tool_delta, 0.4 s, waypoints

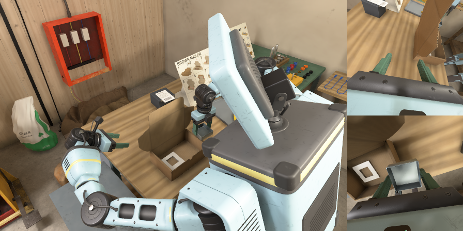R 130 785 841, 0 100 0, 83 0 56, 74. L -243 746 730, 63 57 53, 67 -4 -74, 70. Base. Camera 1760, -1 64 77, 100 1 0

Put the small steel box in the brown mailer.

R505409502502500485485 L499500500500500500500
